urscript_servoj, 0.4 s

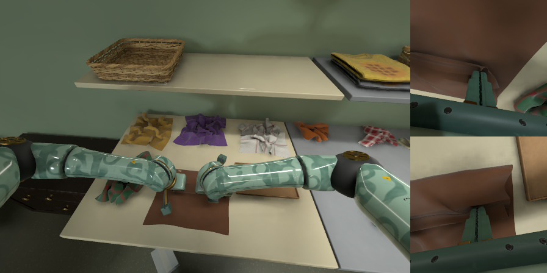R joints 72 12 -104 101 73 -94 126, 404 4 842, 31 1 -95, 1 -100 -1, 2. L joints 72 39 -104 116 65 -85 114, 410 150 843, 31 0 -95, 0 100 0, 1. Torso joints 368. Base. Head 6 46. Camera 136 8 1406, 69 7 -72, 10 -100 0
servoj([1.2545, 0.2035, -1.8108, 1.7547, 1.2776, -1.6456, 2.2035]) # right
rq_move(251) # right
servoj([1.2543, 0.6892, -1.8177, 2.0266, 1.1381, -1.4912, 1.9938]) # left
rq_move(252) # left
set_torso([0.368])
set_base([0.000, 0.000, 0.0000])
set_head([0.0981, 0.7999])

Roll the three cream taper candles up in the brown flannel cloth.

servoj([1.2546, 0.2042, -1.8117, 1.7549, 1.2809, -1.6488, 2.2032]) # right
rq_move(254) # right
servoj([1.2526, 0.6900, -1.8201, 2.0319, 1.1358, -1.4999, 2.0018]) # left
rq_move(255) # left
